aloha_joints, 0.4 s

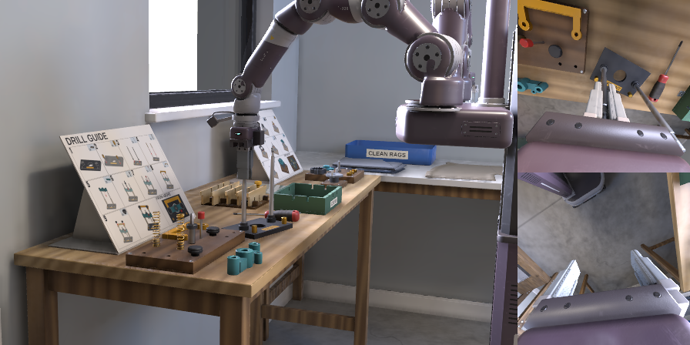R joints 92 0 24 123 0 33 13, 50 -462 306, 0 0 -100, 96 -27 0, 94. L joints -9 46 26 71 0 37 -171, 522 113 156, 1 0 -100, 0 -100 0, 12. Torso joints 871. Base. Camera -83 1644 407, 34 -93 -15, -94 -35 2
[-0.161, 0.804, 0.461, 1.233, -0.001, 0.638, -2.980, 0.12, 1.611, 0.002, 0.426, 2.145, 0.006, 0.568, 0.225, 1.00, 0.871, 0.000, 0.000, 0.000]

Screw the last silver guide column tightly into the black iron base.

[-0.161, 0.806, 0.460, 1.231, -0.002, 0.639, -2.983, 0.28, 1.610, 0.002, 0.426, 2.145, 0.006, 0.569, 0.226, 1.00, 0.871, 0.000, 0.000, 0.000]
